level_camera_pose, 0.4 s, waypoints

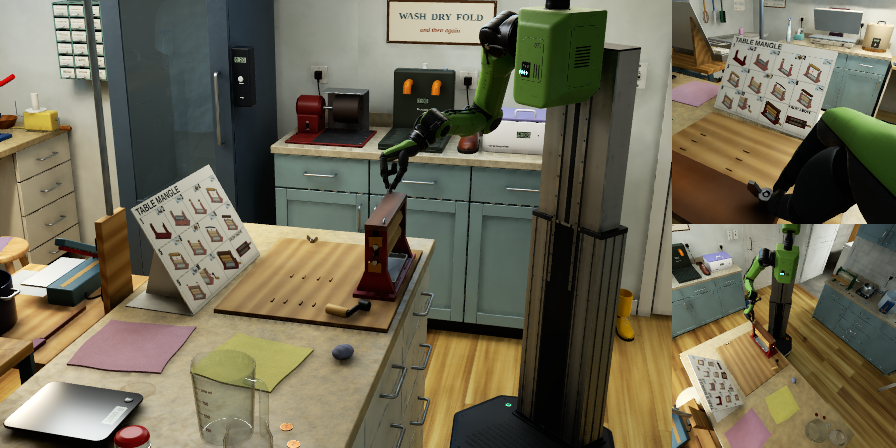R 149 660 2164, -14 86 -49, -99 -10 11, 0, tips 16 39 124, 16 55 126, 7 45 63, -10 43 56. Base. Camera 889, 0 34 94, 100 1 0
R537665791486586451401490511000t500500500i500500500m500500500r500500500 B500500500

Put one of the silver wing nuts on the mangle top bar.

R537665791485586451401490512012t500489500i498512499m500499505r500498504
